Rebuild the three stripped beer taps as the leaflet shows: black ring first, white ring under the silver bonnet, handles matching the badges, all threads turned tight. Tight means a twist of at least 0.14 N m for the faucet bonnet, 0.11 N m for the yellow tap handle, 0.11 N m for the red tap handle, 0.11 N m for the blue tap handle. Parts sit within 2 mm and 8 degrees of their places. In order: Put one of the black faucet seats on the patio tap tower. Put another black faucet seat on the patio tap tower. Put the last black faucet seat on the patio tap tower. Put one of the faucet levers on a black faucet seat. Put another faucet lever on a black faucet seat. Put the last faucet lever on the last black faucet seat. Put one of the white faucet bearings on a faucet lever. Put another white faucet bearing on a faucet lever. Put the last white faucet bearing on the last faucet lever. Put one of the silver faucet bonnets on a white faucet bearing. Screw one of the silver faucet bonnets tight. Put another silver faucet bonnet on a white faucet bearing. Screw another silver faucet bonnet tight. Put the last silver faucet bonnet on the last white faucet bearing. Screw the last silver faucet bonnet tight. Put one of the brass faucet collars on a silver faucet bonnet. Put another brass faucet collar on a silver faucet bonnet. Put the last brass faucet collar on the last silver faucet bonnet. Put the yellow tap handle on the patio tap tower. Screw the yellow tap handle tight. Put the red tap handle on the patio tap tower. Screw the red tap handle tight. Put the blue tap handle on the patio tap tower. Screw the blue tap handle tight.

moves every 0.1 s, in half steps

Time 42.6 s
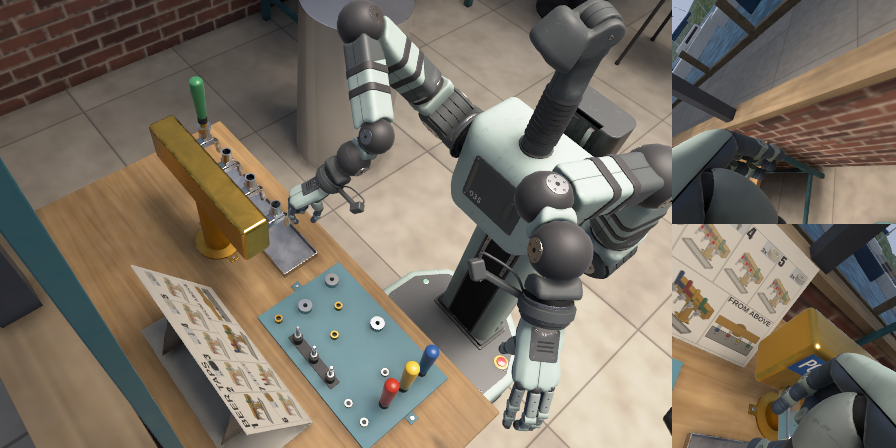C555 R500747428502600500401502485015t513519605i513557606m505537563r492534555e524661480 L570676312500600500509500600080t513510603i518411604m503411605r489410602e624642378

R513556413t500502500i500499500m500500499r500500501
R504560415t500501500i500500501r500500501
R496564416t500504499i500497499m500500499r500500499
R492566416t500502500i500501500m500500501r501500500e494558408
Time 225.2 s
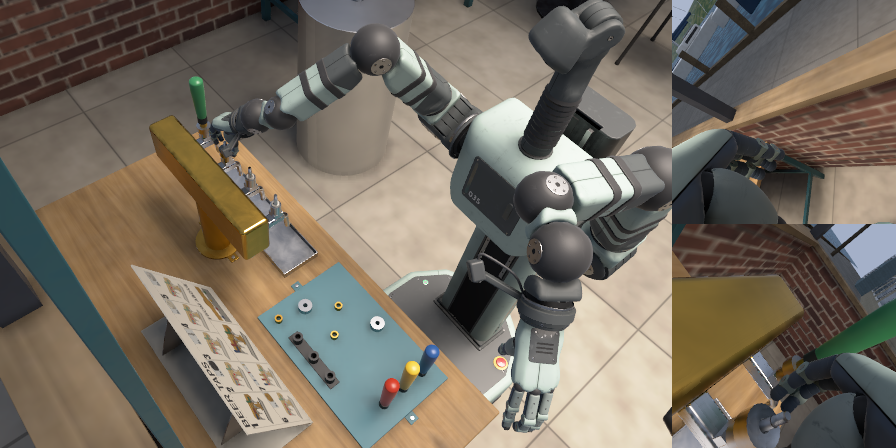C555 R452746479495600505421493561042t513511605i520565605m505565606r492534552e530658461 L569675312500600500509500600080t513510603i518411604m503411605r489410602e624642377

R502500501497386501500t500502500r500500504
R502500501497384501500m501500500
R501498503500384500500
R498498504500386500500
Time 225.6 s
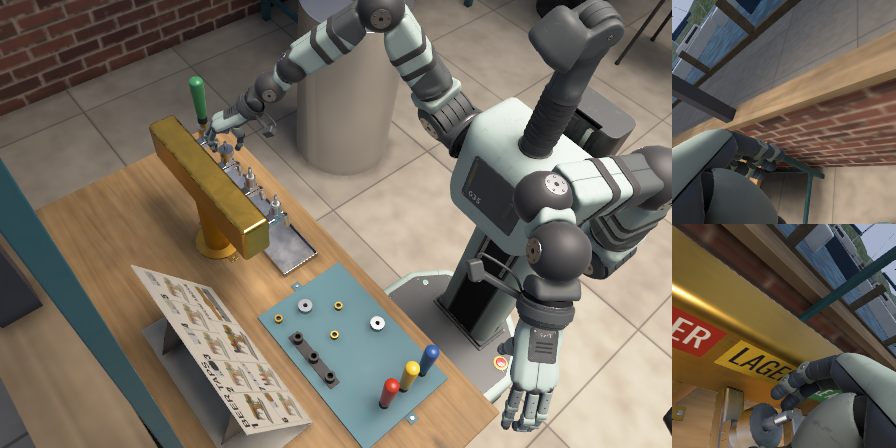C555 R452746478493600497403493479040t513513605i520566605m506566606r492534555e534652486 L569675312500600500509500600080t513510603i518411604m503411605r489410602e623642376

R499500502500384500500
R499502502500384500500
R500504500500388500500t500503500i500497500m500497500r500500501
R502508501500400500500t500506500i500494500m500493500
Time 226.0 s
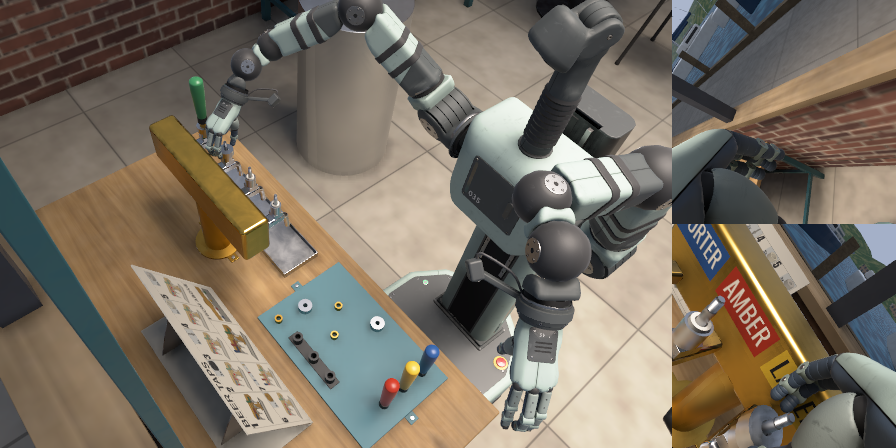C555 R452747478497600492452492413038t513514605i520564606m506564606r492534555e525665504 L569675312500600500509500600080t513510603i518411604m503411605r489410602e623642376

R503510504500420500500t500506500i500491500m500491500
R503504504500458500500t500499500i500494500m500494500
Rm500494500
R507498499500500500500t500505499i499497499m500498499r500500499
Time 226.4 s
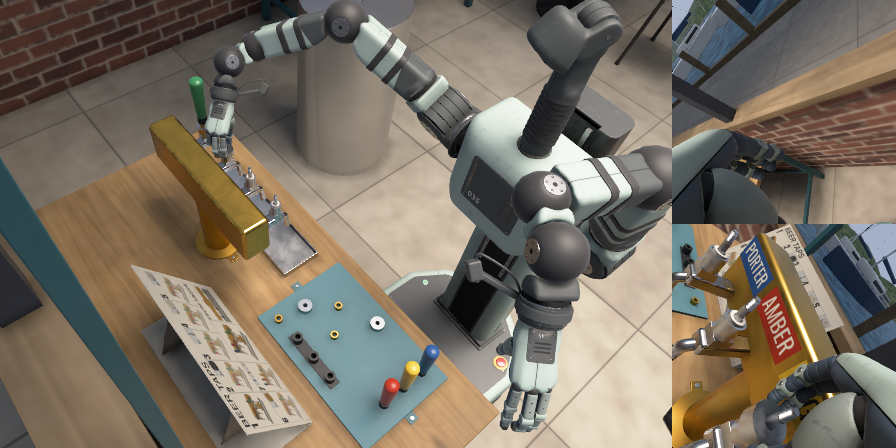C555 R452748479499600492477492403031t513514605i520559606m506558606r492534556e519676508 L569675311500600500509500600080t513510603i518411604m503411605r489410602e624642376

Rt501512498i499494499m499495498r500500498
R504500502498512499500t501519496i499492498m499492496r500500497
R503498499498550499500t502527492i498487496m499487494
R505498498500588500500t503530490i498484495m500485494r500500498
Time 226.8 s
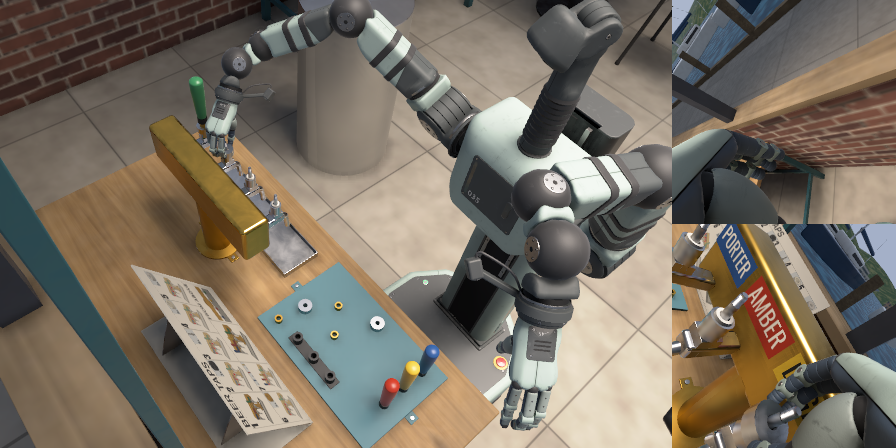C555 R452748479498600491454491412027t512518604i520558605m504557605r492534553e522671506 L569675312500600500509500600080t513510603i518411604m503411605r489410602e624642376

R504496500502608501500t503531489i498483495m500485494r500500498
R504498500502614501500r500500498
R504498500502616501500r500500498
R504498500500616500500t505530489r500500498
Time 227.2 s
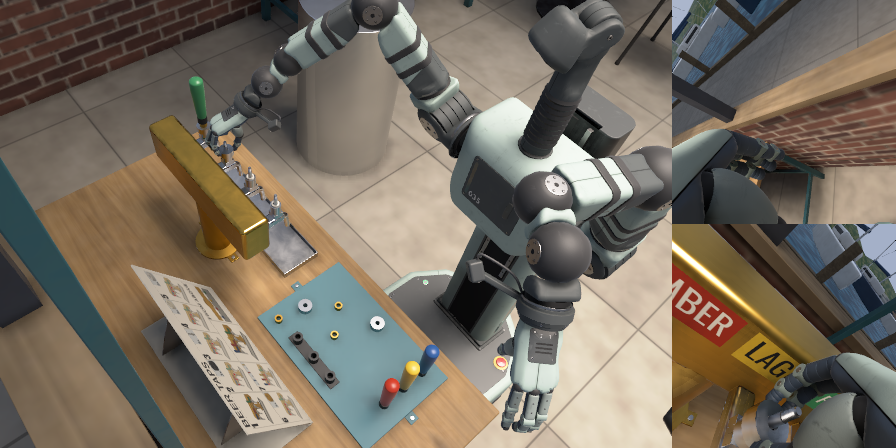C555 R452748478493600497403493477026t511519604i522558605m505557605r492534550e531655492 L569675312500600500509500600080t513510603i518411604m503411605r489410602e623642376

R503498499500616500500
R503498499502616501500m500484493r500500498
R503498499502616501500
R500498500502616501500
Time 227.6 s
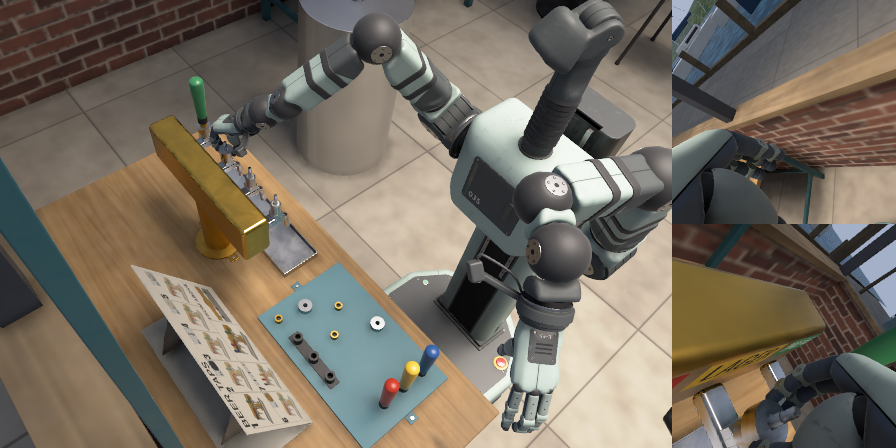C555 R452748479495600504420493560026t512519604i522558605m505557605r492534548e531655466 L569676311500600500509500600080t513510603i518411604m503411605r489410602e623642376

R500498500501616503500t505530489i496483494r500501499
R501498503501614503500t504521494i497489497m499490496
R501498503500610500500t501505499i500498499m500497499r500500501
R502498501500592500500t500501500i501501500m500501500r500499501
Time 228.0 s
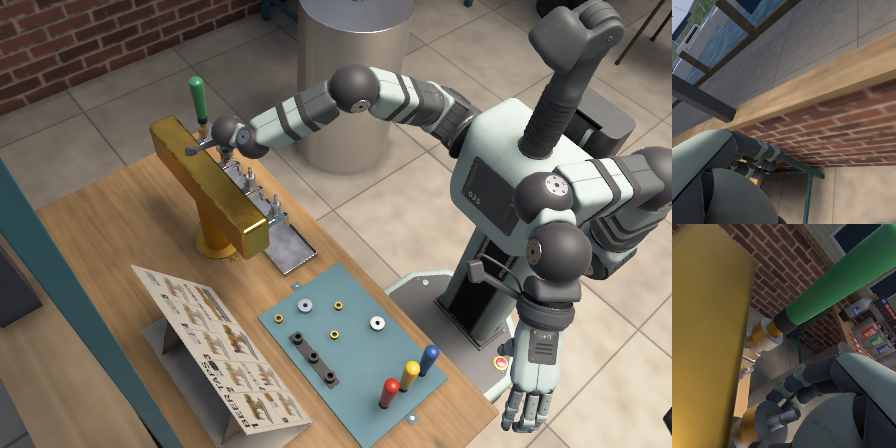C555 R452748479501600508491492599028t511517604i521558605m505558605r492535548e522672451 L569676311500600500509500600080t513510603i518411604m503411605r489410602e624642376

R502498501499552502500t500501500
R502498501499514502500t501500500i500501500m500501500
R504494502500486500500t501500500i500501500
R504490502501464498500t501497500i500504500m500503500
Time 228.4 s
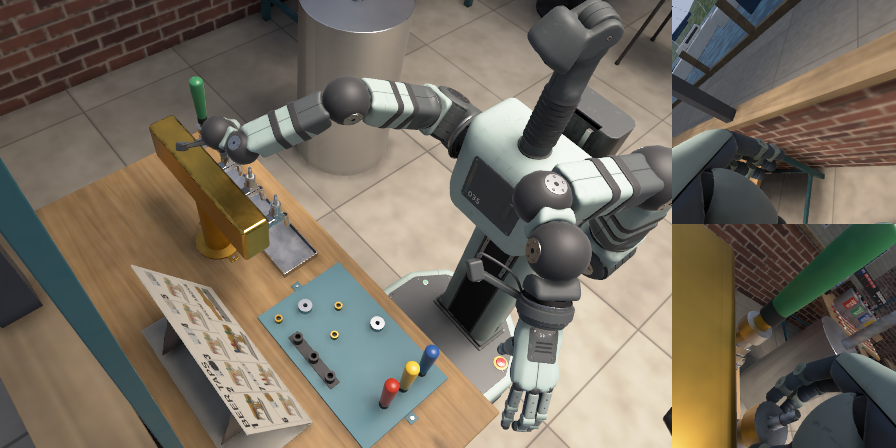C555 R452748479501600508496492600031t512516605i522560605m505560606r492534549e519678449 L569675312500600500509500600080t513510603i518411604m503411605r489410602e624642377

R504488502500440500500t501494500i499507500m500507500r500500502
R504488502500418500500t501495500m500507500r500500504
R504492502500400500500t501498500i499503500m500504500r500500505
R502496501498390499500t500501500i499500500r500500504
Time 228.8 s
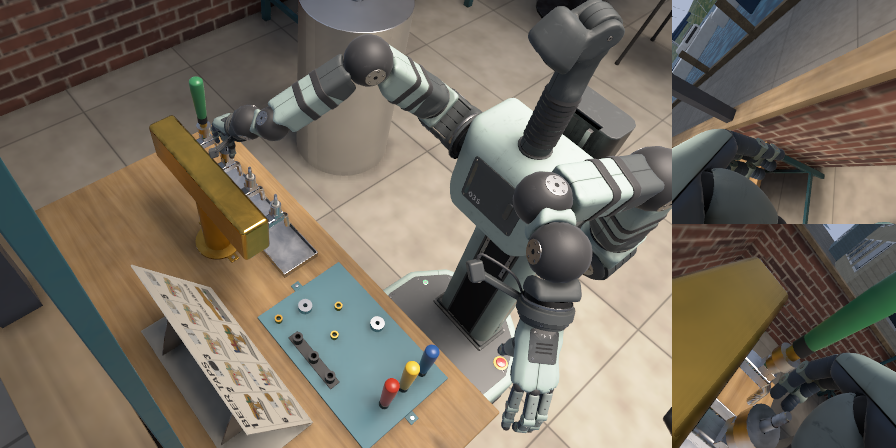C555 R452746479496600506436493576042t513511605i521566606m505567606r492534553e528661458 L569675311500600500509500600080t513510603i518411604m503411605r489410602e624642376

R502498501498386499500m500499500r500500503
R502500501497386501500
R501500503497386501500t500501500
R501498503499384502500
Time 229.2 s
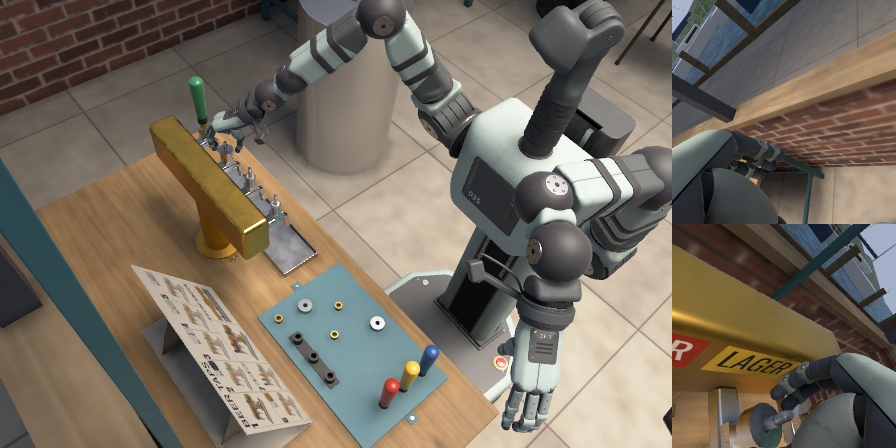C555 R452746478493600499400493501040t512513605i520565606m505566606r492534555e533652481 L569675312500600500509500600080t513510603i518411604m503411605r489410602e623642376

R501498503499384502500
R499500502500384500500
R499502502500384500500
R501506503500388500500t500502500i500497500m500497500
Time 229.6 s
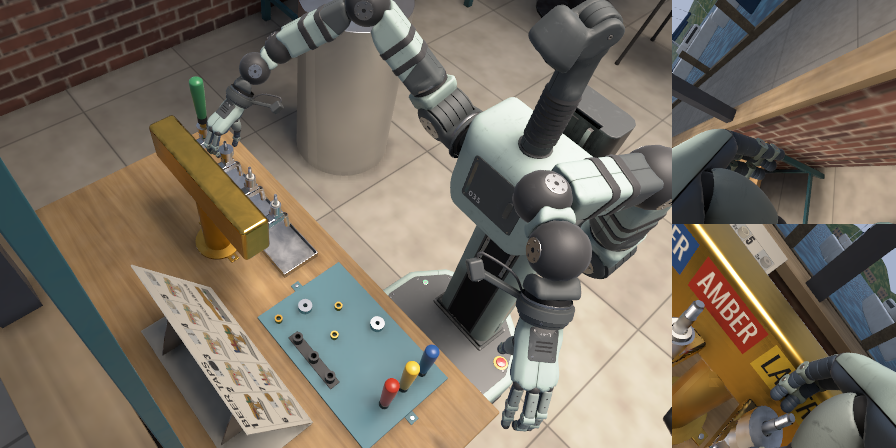C555 R452746478496600492436491424040t512513605i520565606m505566606r492534555e529661502 L569675312500600500509500600080t513510603i518411604m503411605r489410602e623642376

R501508503500400500500t500506500i500494500m500493500
R503508504500420500500t500509500i500491500m500490500
R505504504500458500500t500505500i500494500m500494500
Rt500498500m500499500
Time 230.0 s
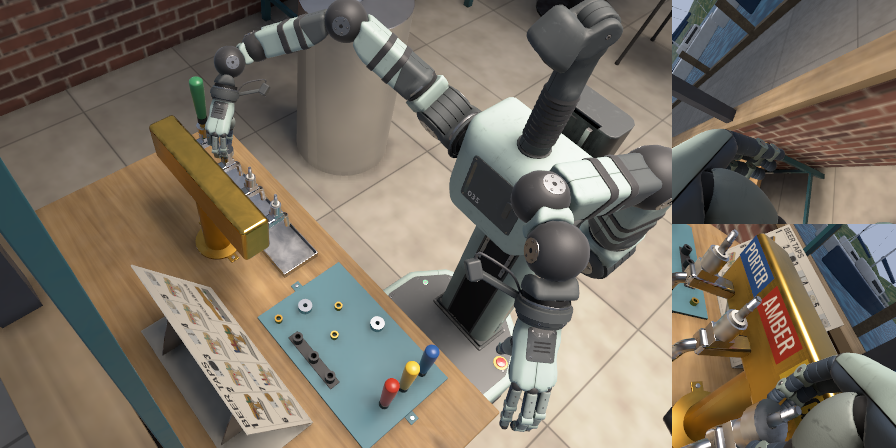C555 R452748479499600491477491403030t513517605i521560606m505559606r492534555e520676508 L569675312500600500509500600080t513510603i518411604m503411605r489410602e624642376

R505498498500500500500t500509498i499494498m500494497
Rt501521494i498489497m500489495r500500498
R504500502500508500500t503532488i498485495m499485493
R504498502500530500500t502527491i498488496m500488495r500500497
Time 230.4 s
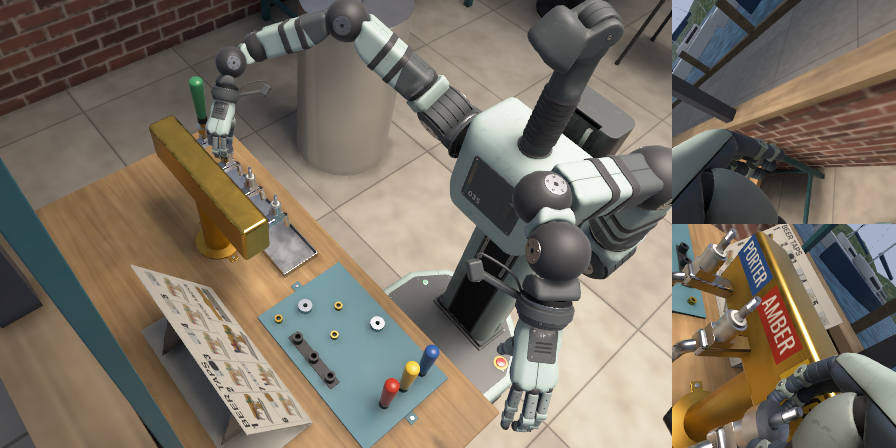C555 R452748479499600491472491404027t513519604i520558605m505558605r492534554e520675508 L569675312500600500509500600080t513510603i518411604m503411605r489410602e624642376

R503496499500556500500t501522494i498489497m500488496
R503496499502586501500t501520494m500488496r500500498
R503498499502608501500r500500498
R504498500502614501500t501522494i499489497r500500498
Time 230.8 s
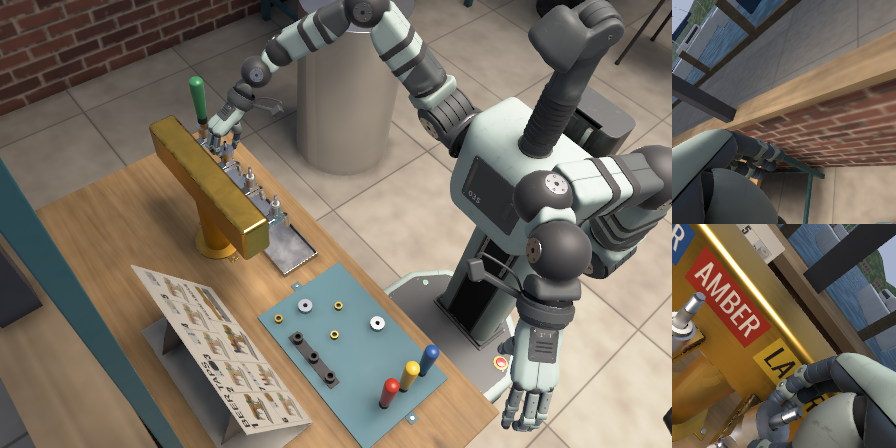C555 R452748478495600494418492444027t512518604i520558605m505558605r492534551e528661501 L569675312500600500509500600080t513510603i518411604m503411605r489410602e623642376

R504498502502614501500t502522494r500500498
R502498501502616501500t503525492i499487496m500487495r500500498
R502498501501616503500t503526491i498487496m500486494r500500498
R503498499501616503500t503524493i498488497m500487495r500501498
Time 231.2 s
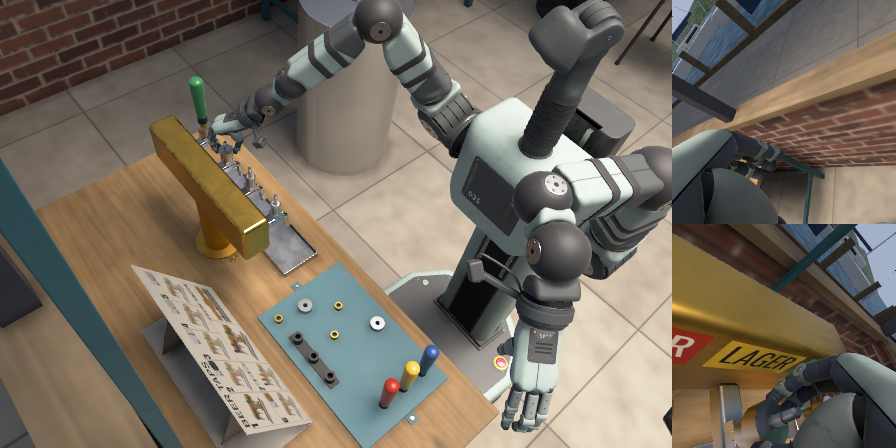C555 R452748478493600501404493526026t509519604i521558605m506558605r492534549e532653478 L569675312500600500509500600080t513510603i518411604m503411605r489410602e623642376

R502498501500616500500t506526491i497487496m499486495
R501498503500618500500t509529490i497485496m499485494
R501496498501608503500i497485495r499501499
R500496496500578504500t513529490i497484495m500490496
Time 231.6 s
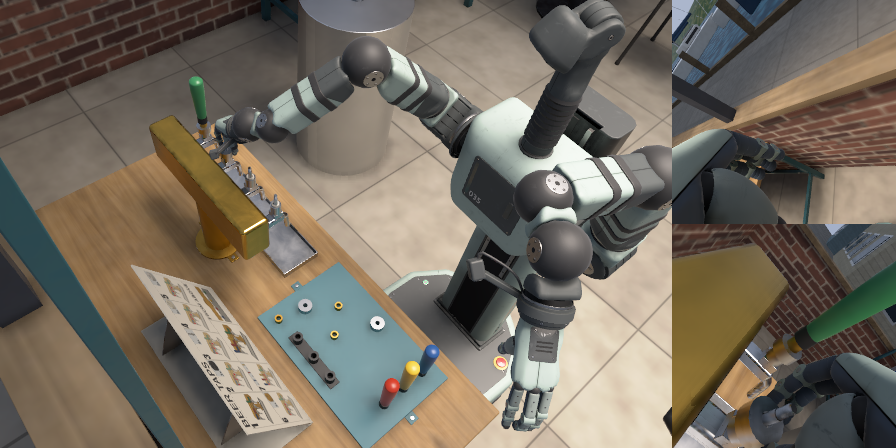C555 R453749480497600507453492588019t505523603i521557605m505552603r491535547e527662458 L569675312500600500509500600080t513510603i518411604m503411605r489410602e623642376

R495496491498550504500t514527490m500493497r500501499
R495496493499538502500t516525490i496484494r500501500
R492496494500536500500t518524490
R489494495500536500500
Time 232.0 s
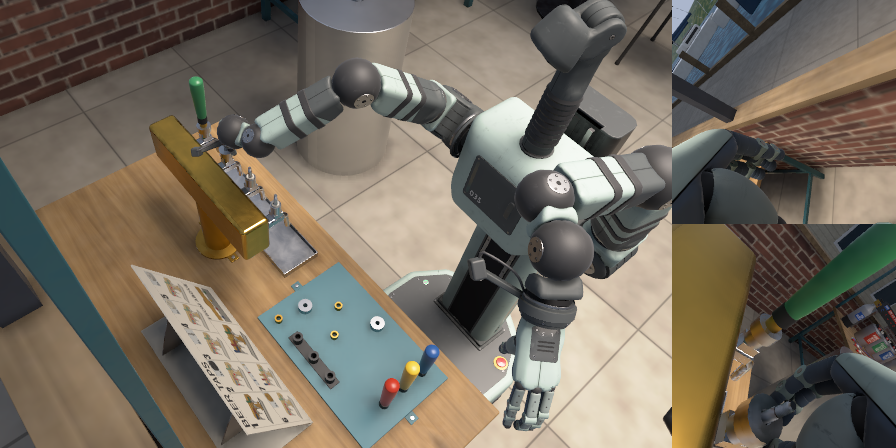C555 R454749480500600509482492598014t504527602i519556605m505550603r491536547e522671452 L570675312500600500509500600080t513510603i518411604m503411605r489410602e623642376

R499500497500490500500
R498500499t511524491i498482495m499489496
hold
Ri498480494m500493498
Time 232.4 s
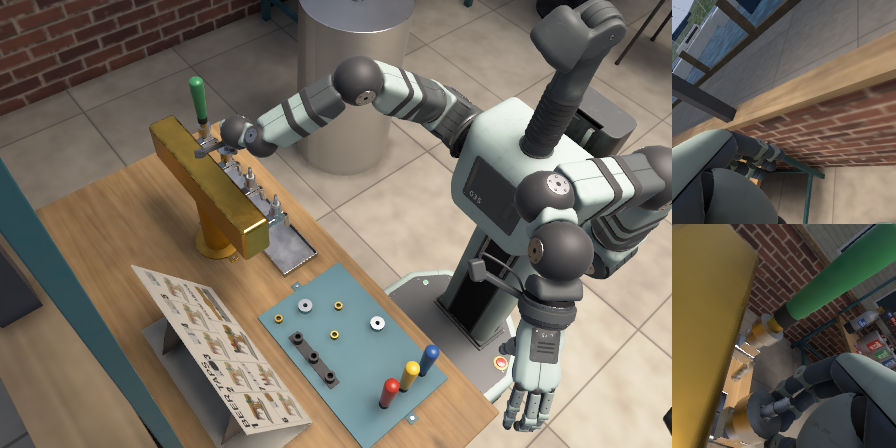C555 R454749480499600509475491596008t504530601i520557606m504545602r491536547e523669453 L569675312500600500509500600080t513510603i518411604m503411605r489410602e623642376

hold
R492498494497498501500t508510497i499488497m500498499
R490496488495500502500t501495502i500499500m499500500
R488494488495500502500t499491503i500503501m500501500
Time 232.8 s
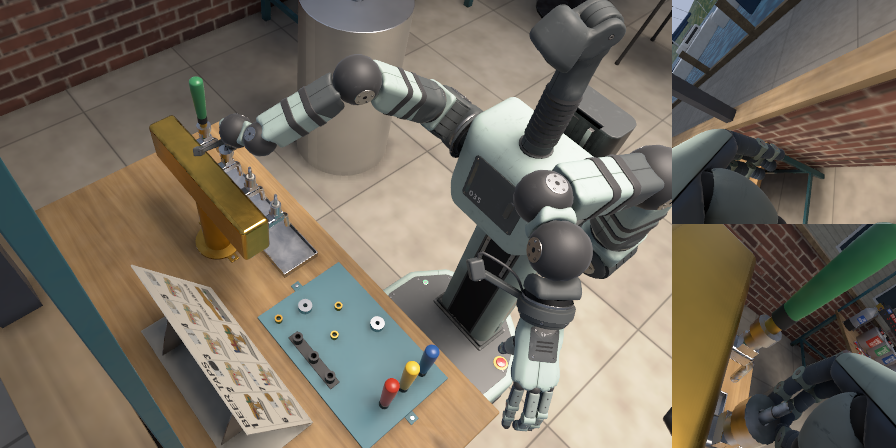C555 R454749480499600508477492597001t503538599i520556606m504546603r491536547e523669453 L569675312500600500509500600080t513510603i518411604m503411605r489410602e623642376

R487494489i499503500m500501500
R489496490497492501500t502491502m500501499
R489494490497478501500t502491503i500502500
R491492491497464501500t503486503i500504500m500503499
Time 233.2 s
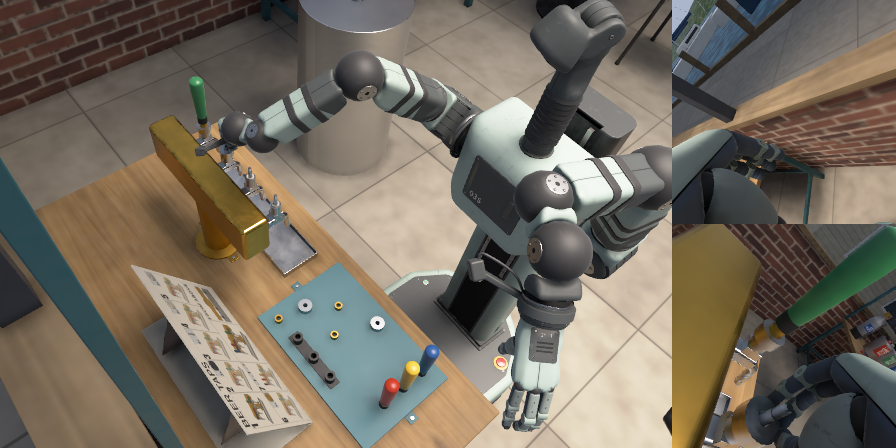C555 R454748480498600507468493594008t501534599i520559606m504550603r491536547e523668454 L569675312500600500509500600080t513510603i518411604m503411605r489410602e623642376

R493488492497448501500t508479505i500508499m501510500r500499503
R491486496497430501500t512475505i500511499m501517501r500499504
R496496498498408499500t514478502i500507499m502516500r500499504
R501502503498398499500t507497502i500495500m501505501r500498506
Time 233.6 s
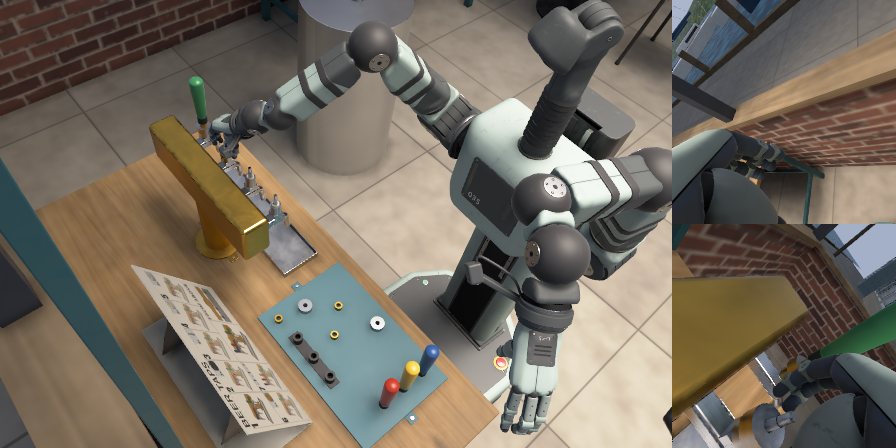C555 R452747478495600504421494561048t514507604i520569605m505567604r491535551e530657463 L569676311500600500509500600080t513510603i518411604m503411605r489410602e623642376

R505506504497410501500t501502500i500488500m501502501
R505506504499436502500t498500500i500488500m500501501
R502504501499468502500t498501500i500497500m500499500
R502502496500490500500t500513499i499495499m500493499r500501499
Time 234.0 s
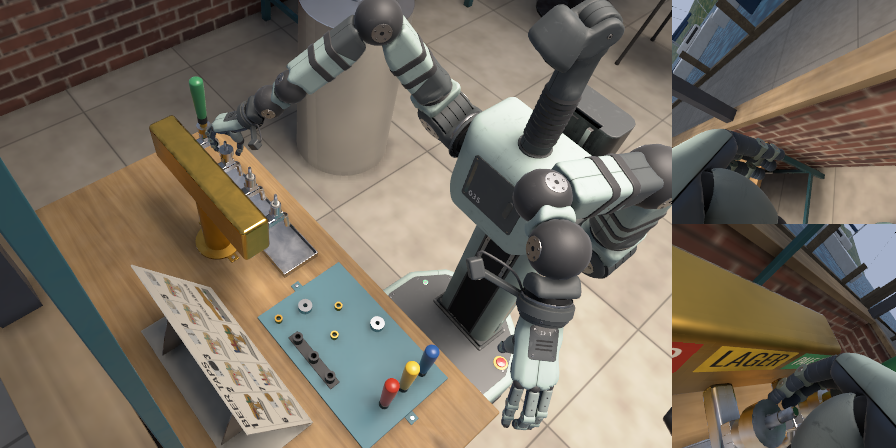C555 R452748479493600500404493526040t513510605i520560606m505567605r491533555e532653476 L569675312500600500509500600080t513510603i518411604m503411605r489410602e623642376

Rt501526495i499490497m500487497r500500497
Rt502530491i498487496m499486496
Rt502519495i499490497m499493498r500500498
Ri499487497m500490498r500500498
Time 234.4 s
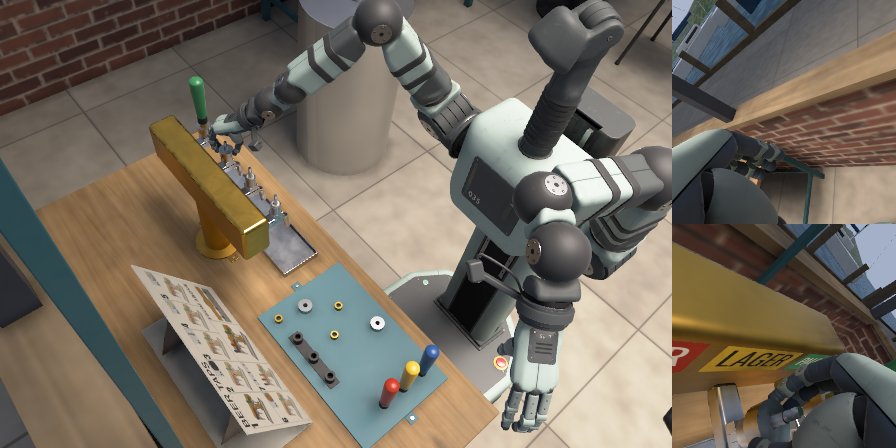C555 R452748478493600501404493526027t513520604i520559605m504560604r491534552e532653477 L569675312500600500509500600080t513510603i518411604m503411605r489410602e624642376

R503496504i499486497r500500498
R504496506t501518495r500500498
R505496504r500500498
R505496503500500500500t501522493i497485496m500490497r500501498
Rt501525492i497484495m499489496r500501498
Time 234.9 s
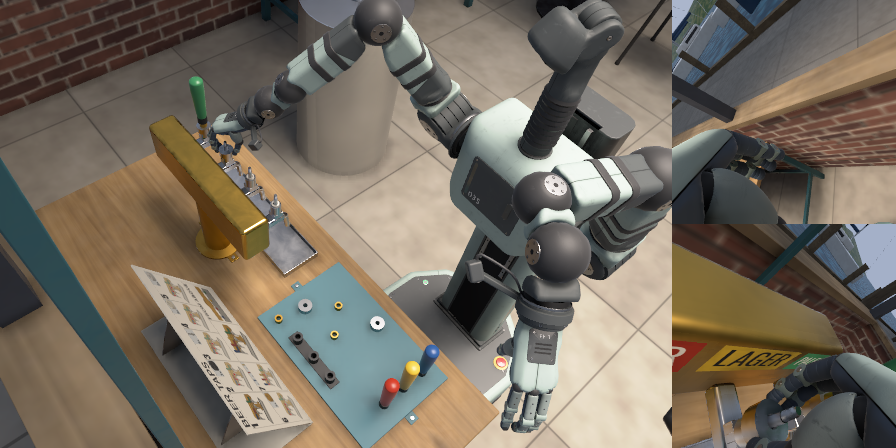C555 R452748478493600500404493526027t514519604i521559606m505559605r491534549e532653477 L569676311500600500509500600080t513510603i518411604m503411605r489410602e624642376

Rt501527490i497482494m499487495
Rr500501499
Rr500501499
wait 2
R505496504500518500500
R505496504500536500500
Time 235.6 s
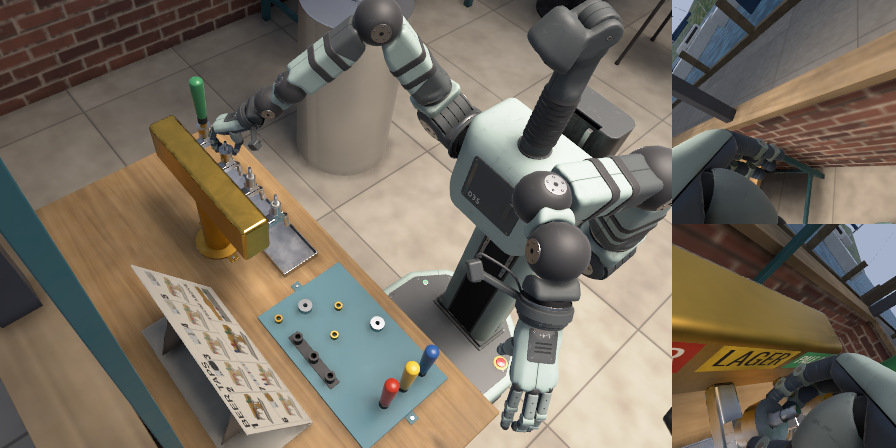C555 R452748479493600500405494530026t514520604i522559605m504558604r491536547e532653476 L569675312500600500509500600080t513510603i518411604m503411605r489410602e624642376

R504496502500542500500
R505496503502540501500
R505496504502526501500
Rt508527491
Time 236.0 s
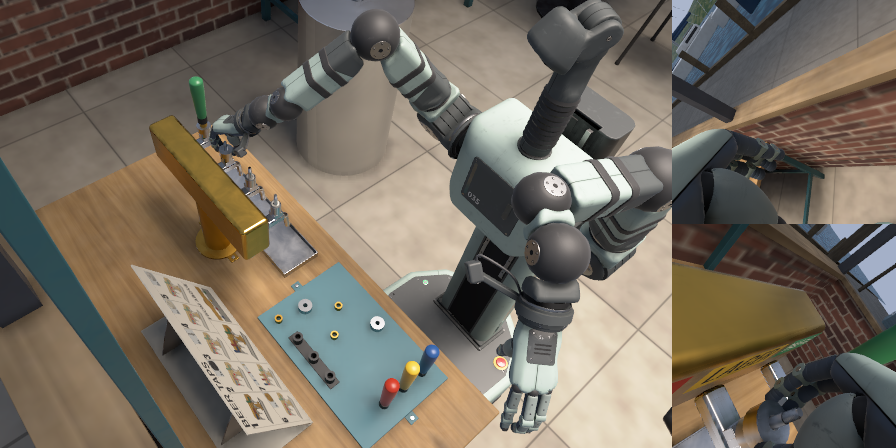C555 R452748478494600503415493553025t508520604i522557605m505559605r491536547e531655468 L569676311500600500509500600080t513510603i518411604m503411605r489410602e624642376

hold
Rt510527490i495483494
R505496507500504500500
R506496505500510500500
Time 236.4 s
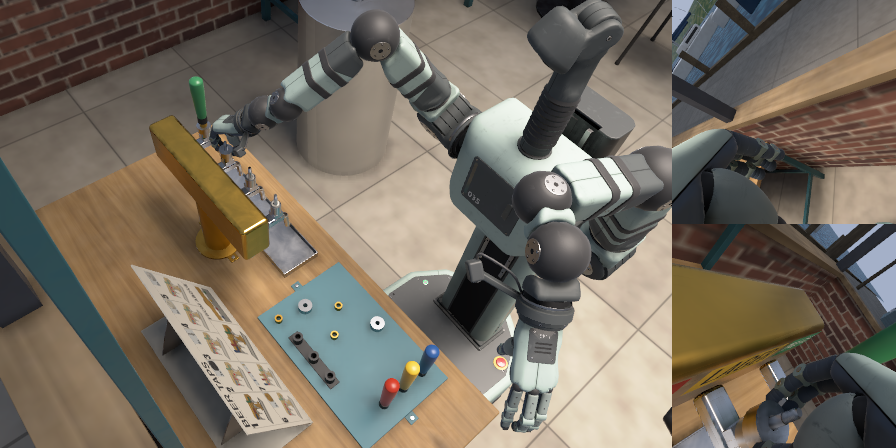C555 R452748479494600503416493554026t510519604i521558605m505558604r491536547e531655468 L569675312500600500509500600080t513510603i518411604m503411605r489410602e624642377

R504496502500516500500
R503496499500518500500
R503496499500518500500t509528490m500490496
R503496499
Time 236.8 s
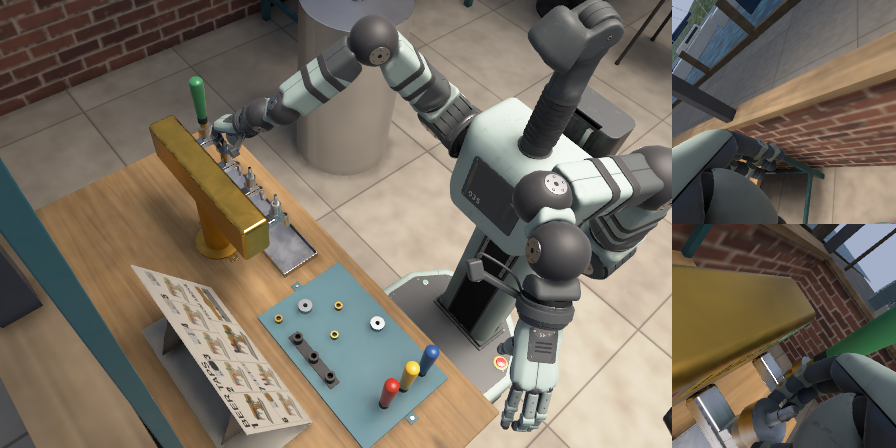C555 R452748479495600503423494563025t510519604i520558605m504556604r491536547e530657465 L569675312500600500509500600080t513510603i518411604m503411605r489410602e624642376

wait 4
R502496496
hold
Rt511528490i497481494
hold
hold
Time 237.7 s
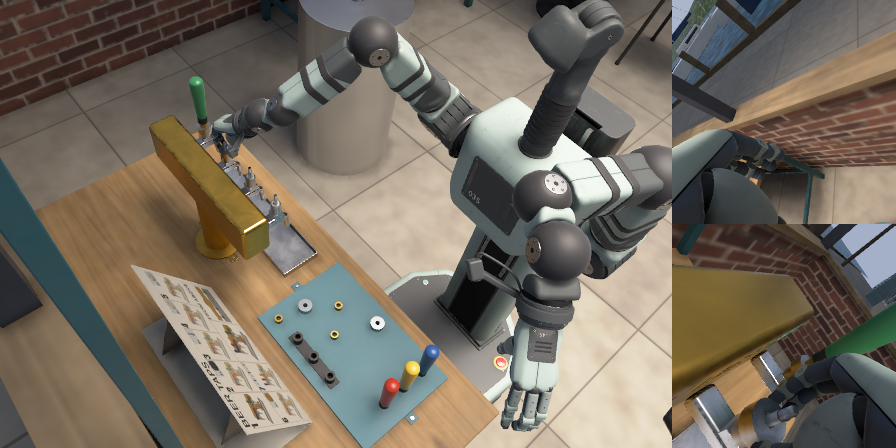C555 R452748479495600503424494564026t511519604i519559605m504556604r491536547e530657465 L569675312500600500509500600080t513510603i518411604m503411605r489410602e623642376

R502496496500492500500
R502496496500484500500t509522494i499485496m500493498
R502496496499488502500t503508499i500495499m500498499
R502496496499494502500t499500500i500501500m500501500
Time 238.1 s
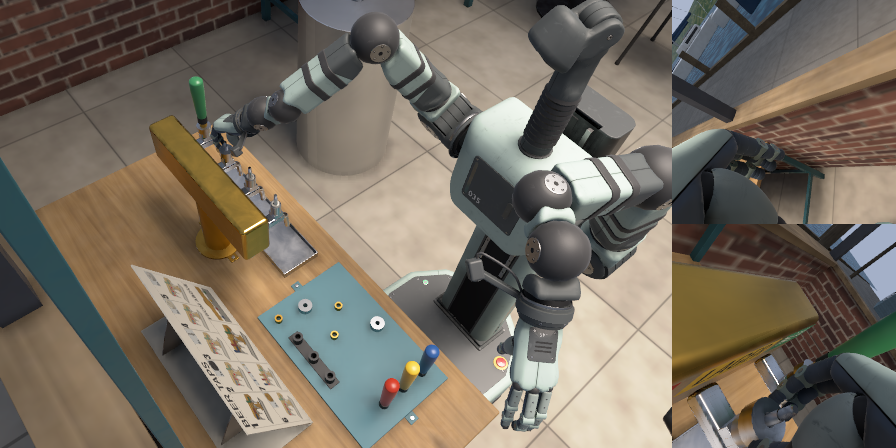C555 R452748479494600503419494558027t512518604i519559606m504557604r491536547e530656467 L569675312500600500509500600080t513510603i518411604m503411605r489410602e623642376

R501496494500498500500t499500500
Rt499500500m500501500
Rt500500499i500501500
Rt501498500i500503500m500502500
